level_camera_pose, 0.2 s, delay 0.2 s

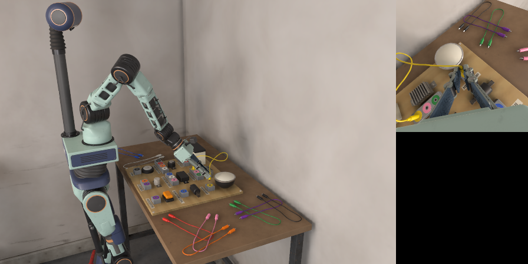R 30 779 1548, 68 73 -6, -9 0 -100, 11. Base. Camera 873, 0 35 94, 100 1 0
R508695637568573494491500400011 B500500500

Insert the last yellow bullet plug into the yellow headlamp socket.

R508697637570571493490500401000
